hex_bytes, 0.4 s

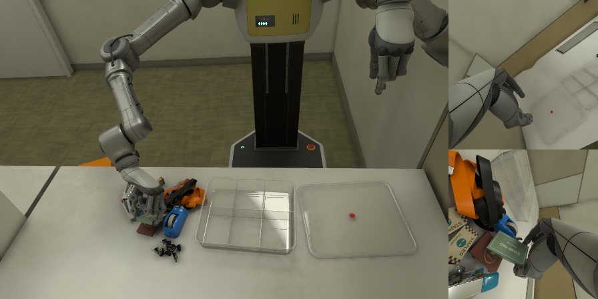R -295 725 494, -18 76 -62, 94 -5 -33, 29, tips 13 19 134, 16 80 135, 7 47 74, -11 44 65. L 283 399 587, 0 100 0, 11 0 99, 25, tips 14 -22 134, 16 -80 135, 7 -47 80, -11 -44 71. Camera 1546, -8 69 72, 99 11 0

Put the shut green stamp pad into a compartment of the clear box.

7C680C7B4800800800DF48118877E28167877D88008087C680080D7DB7FF800800800800800C15800800800800800800800800800800800800
